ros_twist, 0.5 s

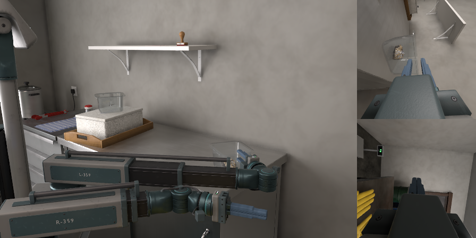R 682 -206 99, 90 -43 0, 0 -1 100, 0. L 728 243 99, -16 99 0, 0 0 100, 23. Camera 423 -972 563, 5 97 -24, 100 -5 -2

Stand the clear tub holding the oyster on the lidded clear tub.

right_twist: {linear: {x: 0.000, y: 0.000, z: 0.000}, angular: {x: 0.00, y: 0.00, z: 0.00}}
right_gripper: {position: 0.005}
left_twist: {linear: {x: 0.001, y: 0.031, z: 0.000}, angular: {x: 0.00, y: -0.01, z: 0.05}}
left_gripper: {position: 0.023}
